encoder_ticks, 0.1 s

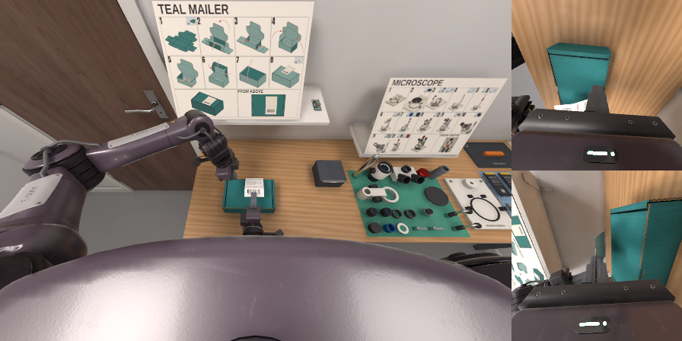R joints -17 9 -68 94 69 3 -85, 361 7 139, 98 -1 -21, -21 0 -98, 0. L joints 63 37 -81 96 -74 -15 52, 446 88 140, 0 -21 -98, 100 -2 0, 0. Torso joints 841. Base. Head 0 60. Camera 121 1 755, 50 0 -87, 0 -100 0
1859,2145,1276,3116,2834,2084,1085,0,2760,2466,1126,3139,1207,1872,2639,0,841,0,0,2048,2047,2730

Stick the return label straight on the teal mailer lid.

1858,2140,1278,3106,2835,2088,1090,0,2770,2457,1114,3136,1213,1875,2648,0,841,0,0,2048,2046,2730
